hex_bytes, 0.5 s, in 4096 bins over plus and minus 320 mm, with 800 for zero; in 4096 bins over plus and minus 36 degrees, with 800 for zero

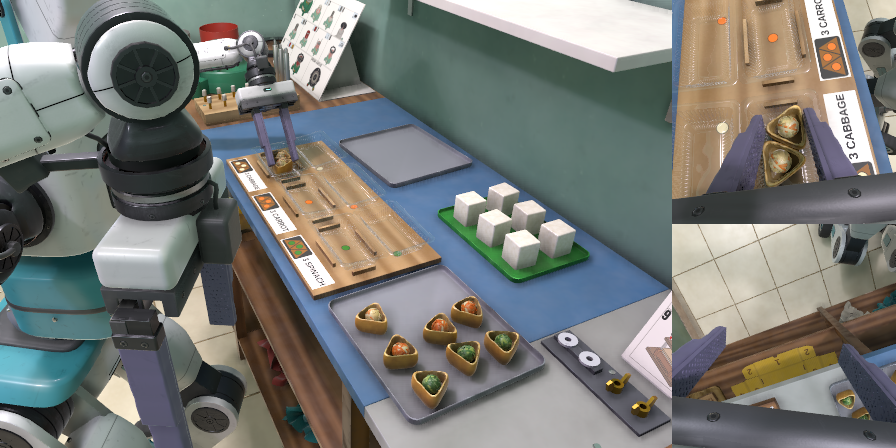R -116 355 323, 0 100 0, 9 0 100, 128. L -125 564 1130, 25 80 -55, -91 0 -41, 45. Base. Camera 616, -1 55 84, 100 1 0

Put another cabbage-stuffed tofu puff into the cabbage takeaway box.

8008008008008008000008068017FE8008008009CF800800800
